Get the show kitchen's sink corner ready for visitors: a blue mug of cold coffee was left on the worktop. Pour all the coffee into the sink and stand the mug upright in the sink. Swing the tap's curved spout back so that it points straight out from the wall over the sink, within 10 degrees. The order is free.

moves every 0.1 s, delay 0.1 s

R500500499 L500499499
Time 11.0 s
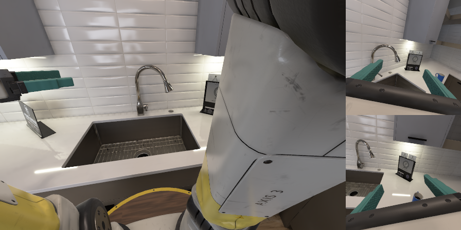C529 R599526326491529595591465520110e519489264 L417524354562507578578506437110e441489253

R501500500
R504502504499501500500
R508507511497501500500e505497509 L501500499
R513512518496502501500e510496516
R518517525494503501500e514495521
R522523531493504502500e517495524
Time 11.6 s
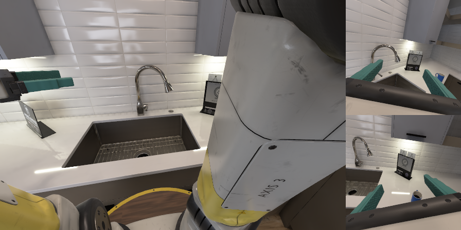C529 R603530332493534594592466519110e523488271 L417524354562507578578506437110e441489253

R526530536492505502500e522496526
R528537539491505503500e526497528
R529543539491505504500e530499528
R529548539492506504500e534501527
R527552538493506505500e536503525
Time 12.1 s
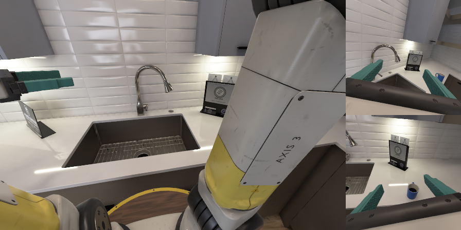C529 R617549353497548588595475517110e539487286 L417524354562507578578506437110e441489253

R524554536494507506500e538506521
R521554532494507506500
R516552529495506506500
R512548526497506507500e537511508
R510543522498506507500e534512503
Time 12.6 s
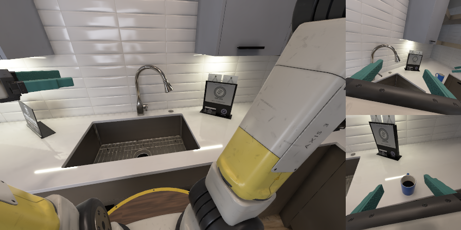C529 R628578372500557582599488509110e560492294 L417524354562507578578506437110e441489253

R509537518499507506500e531512499
R505529517499505505500e526511498
R502521512500504504500e520509497
R501516508500504503500e515507497
R501510505500503502500e510505498
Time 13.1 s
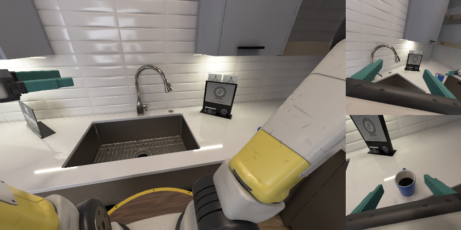C529 R632595381501558581600498500110e574497293 L417524354562507578578506437110e441489253

R501504502
hold
hold
R499499499
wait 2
R499498498
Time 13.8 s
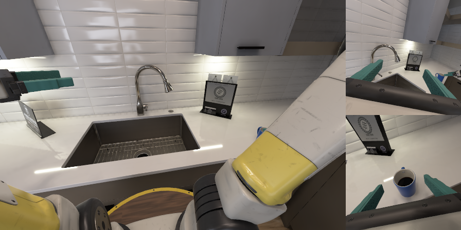C529 R632597382502558581600500498110e575498293 L417524354562507578578506437110e441489253

hold
hold
hold
R500505503
R500511508
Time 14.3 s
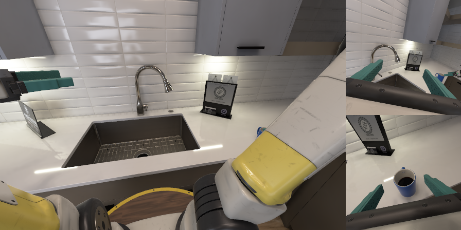C529 R632597382502558581600499498110e575498293 L416524354562507578578506437110e441489253

R500519515
R500526521
R501531524
R501531524
R500526520
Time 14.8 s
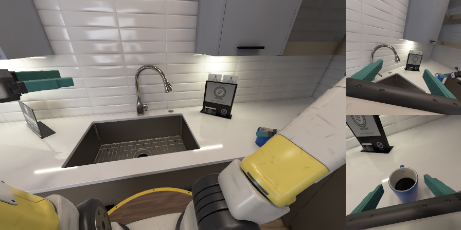C529 R632612394502558581600500498110e589507297 L417524354562507578578506437110e441489253

R500520516500501500460e520517505
R499513510500501500460
R500507505500500500460
R500502502
R500500500500500500460
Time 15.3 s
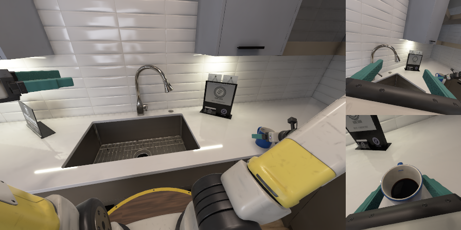C529 R632619400502559581600500498078e595513299 L417524354562507578578506437110e441489253

R499499499500500500465
R499499499500500500490
R499499499500500500490
R499498499500500500490
R499495499
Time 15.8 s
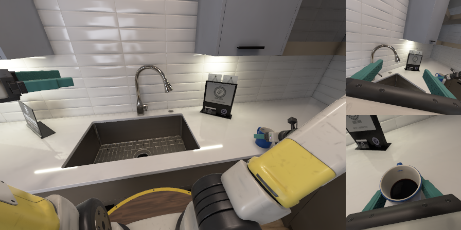C529 R632619400502559581600500498077e595513299 L417524354562507578578506437110e441489253

R498491499
R493484501501499500500
R487480503501497500500
R477477506500495499500
R467477510500494499500
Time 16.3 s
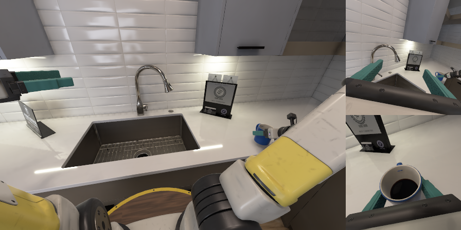C529 R627612402499558581600500502077e589508299 L417524354562507578578506437110e441489253

R458480514500492500500
R455483514500491501500
R457485513501491500500
R463487511501493500500
R474490507500495500500
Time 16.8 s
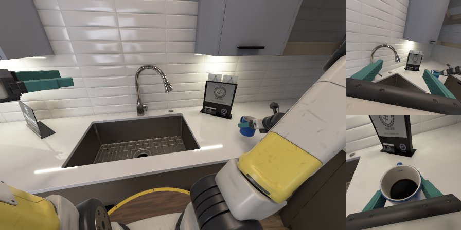C529 R605604409487558580599500516077e580502302 L417524354562507578578506437110e441489253

R484493504500496500500
R493495501
hold
hold
hold
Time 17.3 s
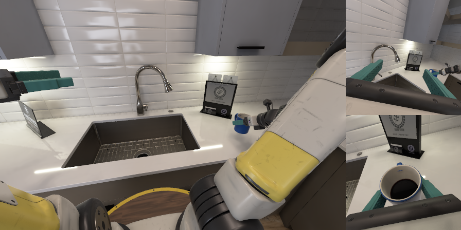C529 R601602411484558580598500520077e578501303 L417524354562507578578506437110e441489253

R495498501500499500500
R488498503500498500500
R479498506500496500500e501501501
R470497509501494500500
R460497512501492500500
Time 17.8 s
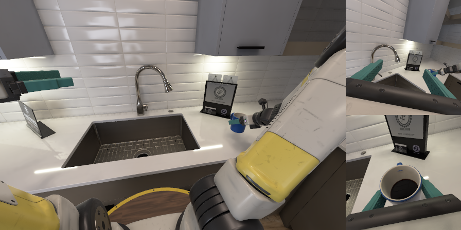C529 R592602414479558579597500525077e578501303 L417524354562507578578506437110e441489253

R451497514500491500500
R447497516500490500500
R446496516500489500500
R446496516500489500500
R446496517500489500500
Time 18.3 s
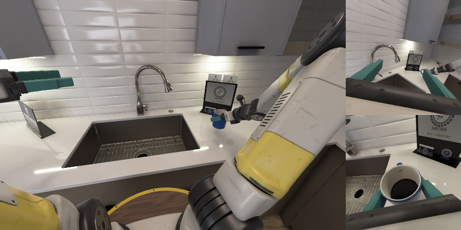C529 R564601423465558573590500543077e576501310 L417524354562507578578506437110e441489253

R446497517500489500500
R446496516501489500500e503508519
R446496516501489501500
R447496516500490500500
R446496516500489500500
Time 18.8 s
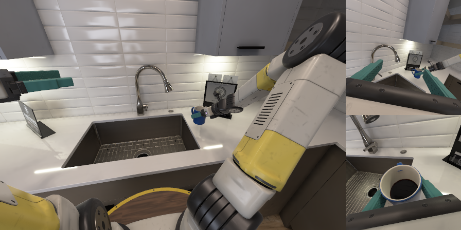C529 R535600433451558564579500561077e576505321 L417524354562507578578506437110e441489253

R447496515501489500500
R451498514501490499500
R455498513502491497500
R462500510504492494500
R469501506506493491500
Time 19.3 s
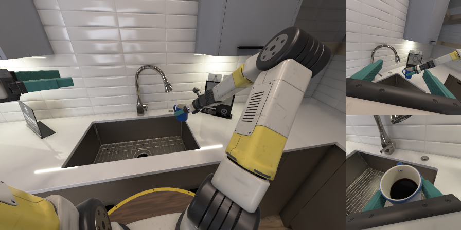C529 R509600442442560556566494574077e570509335 L417524354562507578578506437110e441489252

R477503503507494489500
R483505501509495487500
R486506499510496485500
R488506499510496485500
R488506499510495485500
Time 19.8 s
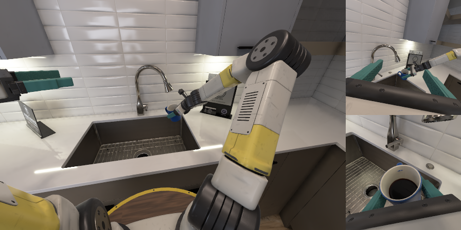C529 R499604443453564561554466577077e567510339 L417524353562507578578506437110e441489252

R488506499510495485500
R487506499510495485500
R487505499511496484500
R488505499511496484500
R487505499510496485500e483502513
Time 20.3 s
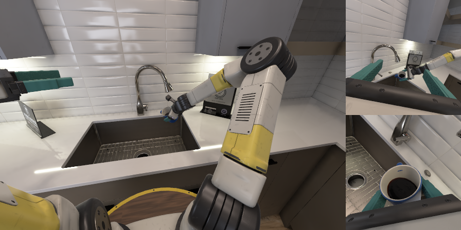C529 R492608444466563570533438571077e565514345 L417524353562507578578506437110e441489252

R487505500510495485500
R487505500510495485500
R488505499510496485500
R488505499510496484500
R487505499511496484500
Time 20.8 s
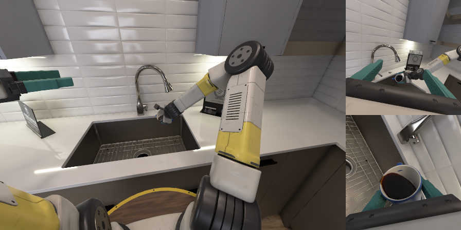C529 R485612444478557579507420560077e555515352 L417524353562507578578506437110e442489252

R487504500511496485500
R487504500510496485500
R487505499510495484500
R487504499510495484500
R487504499510496485500
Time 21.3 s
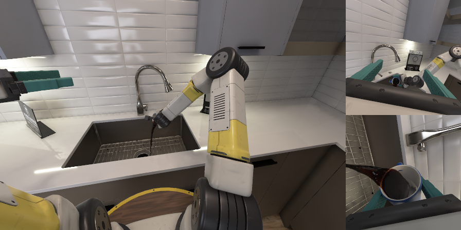C529 R478615445486546588477412542077e543520360 L417524353562507578578506437110e442489252

R486504499510496485500
R486505499510496485500
R487504500510496485500
R488504499510496486500
R489503499509497488500
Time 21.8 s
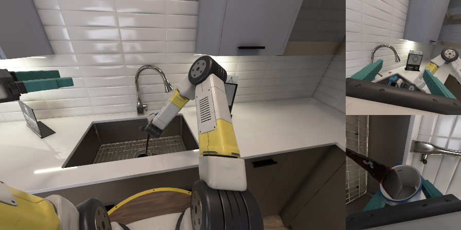C529 R470618445490533594450417523077e530527366 L417524353562507578578506437110e442489252

R492502499507497490500
R495501499504498493500
R497501499503499496500
hold
hold
